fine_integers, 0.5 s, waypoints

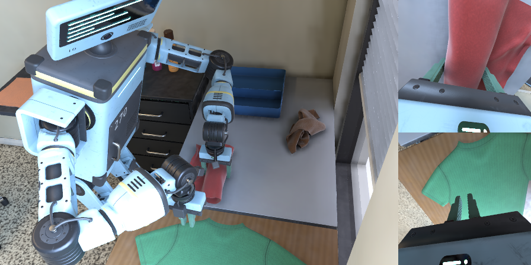R 398 -295 161, 1 0 -100, 100 -4 1, 15. L 394 33 13, -1 1 -100, -100 -4 1, 81. Base. Camera 670 -860 1038, -26 71 -66, 96 27 -8
39804,-29523,16108,22601,21770,83,1498,39420,3318,1309,22583,-21791,-189,8103,0,0,0

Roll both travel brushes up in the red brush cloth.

39785,-29480,16069,22582,21800,-5,1498,39416,3320,2206,22586,-21797,-168,6973,-37,4,4
